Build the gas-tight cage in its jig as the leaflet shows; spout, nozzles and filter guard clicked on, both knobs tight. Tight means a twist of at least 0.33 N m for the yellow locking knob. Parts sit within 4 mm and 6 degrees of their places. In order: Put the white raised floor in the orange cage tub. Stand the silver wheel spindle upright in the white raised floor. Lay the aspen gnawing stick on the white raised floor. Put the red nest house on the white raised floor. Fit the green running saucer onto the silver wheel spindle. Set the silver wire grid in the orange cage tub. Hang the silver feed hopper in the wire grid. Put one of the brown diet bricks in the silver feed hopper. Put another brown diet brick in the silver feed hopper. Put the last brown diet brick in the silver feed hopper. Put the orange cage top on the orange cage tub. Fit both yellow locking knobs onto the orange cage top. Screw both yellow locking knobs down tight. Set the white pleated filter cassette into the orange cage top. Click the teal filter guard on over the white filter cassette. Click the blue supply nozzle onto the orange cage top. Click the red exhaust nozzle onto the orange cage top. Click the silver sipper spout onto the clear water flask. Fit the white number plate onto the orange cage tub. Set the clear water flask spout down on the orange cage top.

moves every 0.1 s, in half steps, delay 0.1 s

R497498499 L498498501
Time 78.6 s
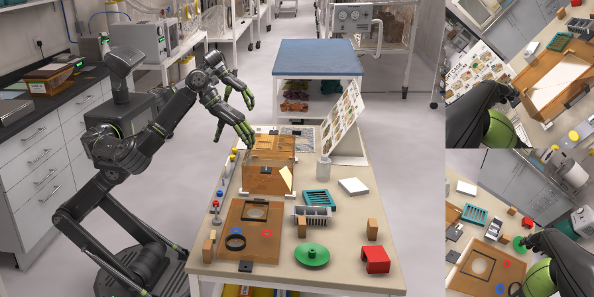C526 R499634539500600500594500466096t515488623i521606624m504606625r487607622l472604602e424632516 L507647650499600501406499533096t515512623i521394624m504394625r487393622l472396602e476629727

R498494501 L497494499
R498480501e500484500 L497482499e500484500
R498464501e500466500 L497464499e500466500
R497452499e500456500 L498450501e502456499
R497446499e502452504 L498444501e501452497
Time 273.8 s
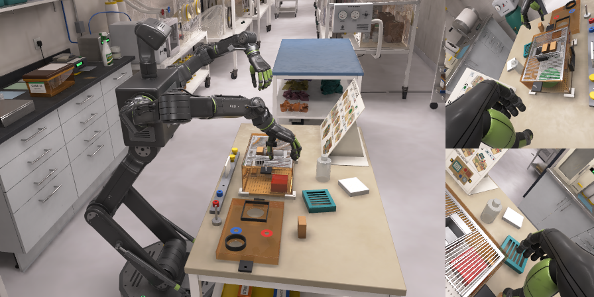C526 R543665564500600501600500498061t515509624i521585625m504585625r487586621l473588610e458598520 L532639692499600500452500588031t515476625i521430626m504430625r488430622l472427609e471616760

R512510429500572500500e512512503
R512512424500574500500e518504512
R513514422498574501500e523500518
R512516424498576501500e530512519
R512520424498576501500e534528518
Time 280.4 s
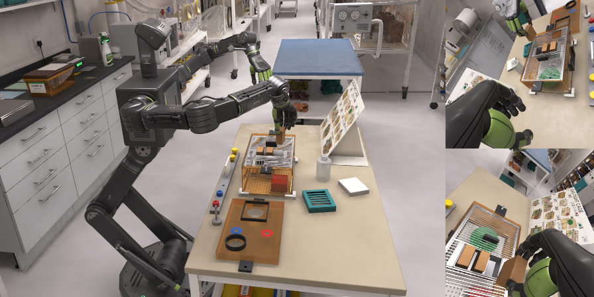C526 R544653599499600500535500594040t516521624i521575625m504576625r487570621l473572610e477611533 L532639693499600500452500588031t515476625i521430626m504430625r488430622l472427609e470616760

R497546512500484500500e514524516
R496524502e504512505
Re503506503
hold
hold
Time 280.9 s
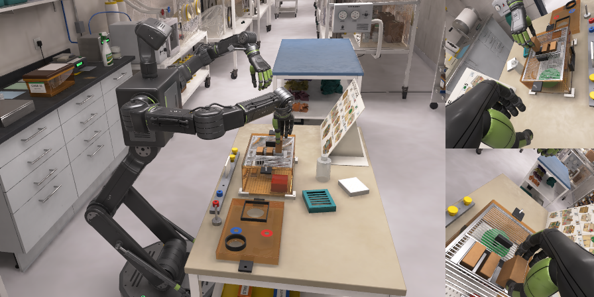C526 R544663603499600500519500598040t516521624i521575625m504576625r487570621l473572610e481618537 L532639692499600500452500588031t515476625i521430626m504430625r488430622l472427609e470616760

R498504501503500497500
R495512502506500495500
R494516501506500495500
R496516500t500515497i500491499
R500516500
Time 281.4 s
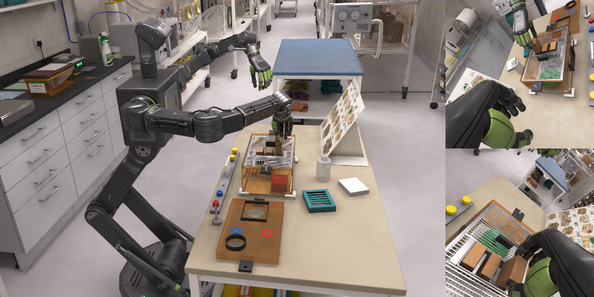C526 R544666604502600503519496598040t516521624i521575625m504576625r487570621l473572610e480620535 L533639692499600500452500588031t515476625i521430626m504430625r488430622l472427609e470616760

R502518499
R501518497
R499518498
R499522498
R497528499
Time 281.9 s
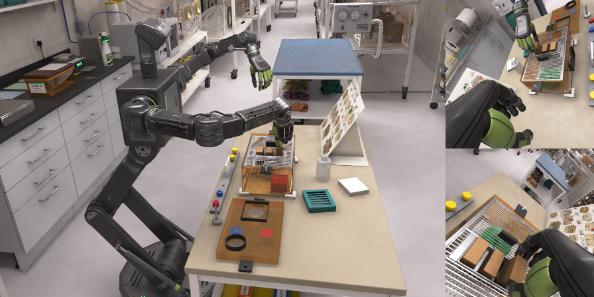C526 R545671604502600504519496598040t515521624i521575625m504576625r487570621l473572610e480624535 L533639692499600500452500588031t515476625i521430626m504430625r488430622l472427609e470616760

R497526497
R497518497
R497508499
hold
R497498499
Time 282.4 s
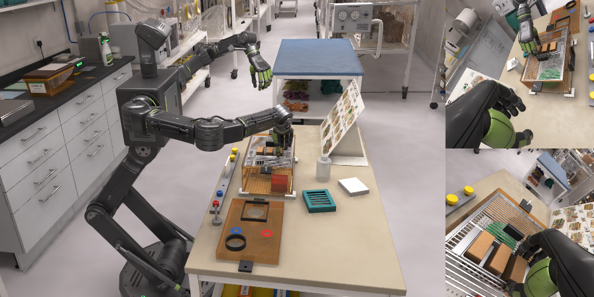C526 R544677604502600504519496598040t515521624i521575625m504576625r487570621l473572610e480626535 L532639692499600500452500588031t515476625i521430626m504430625r488430622l472427609e470616760

hold
Rt501511498i500493499m500496499
Rt500504500i500498500m500499500
Rt500499500i500501500m500501500r500501500l500501500
Rt500497500i500503500m500503500r500504500l500504500
Rt500495500i500505500m500505500r500506500l500506500
Rt500492500i500507500m500507500r500511500l500509500
Rm500504500l500507500
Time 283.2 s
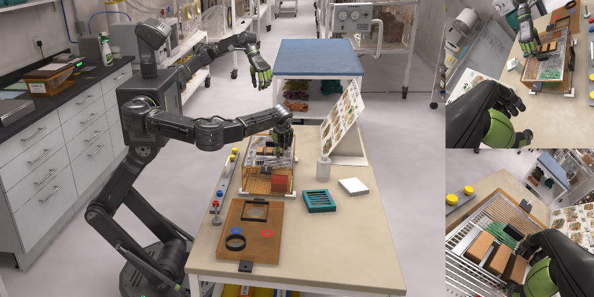C526 R545677604502600503519496598051t515515624i522581626m504581626r487577621l473578610e480626535 L533639692499600500452500588031t515476625i521430626m504430625r488430622l472427609e470616760

Rt500496500i499502500m500501500l500506500
R497496499
R497484499
R497468497i500499500e501478502
R494446492
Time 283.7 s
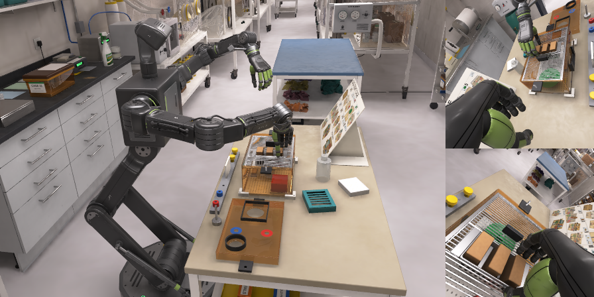C526 R545675604502600504519496598057t515511624i521583626m504583626r487582621l472584610e480626535 L533639692499600500452500588031t515476625i521430626m504430625r488430622l472427609e471616760

R489434481500502500500t500495500i500505500m500505500r500506500l500505499
R477442449500506500500t500487500i500513500m500513500r500514500l500510498
R463458416500508500500e450478441
R453478394501510502500
R450492389499510503500l500503499
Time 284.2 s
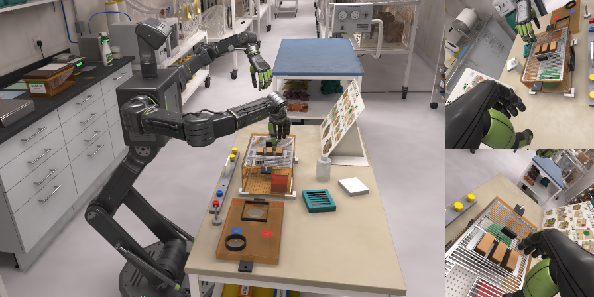C526 R539662591503600503524496597080t515500624i521595626m504594626r487595621l472594607e473619527 L533639692499600500452500588031t515476625i521430626m504430625r488430622l472427609e470616760

R450504387499512503500
R450512389498512501500l500502499e423506445
R449518389498510501500e421510450
R449518391499510503500e422514458
R451522390499512503500e428510466
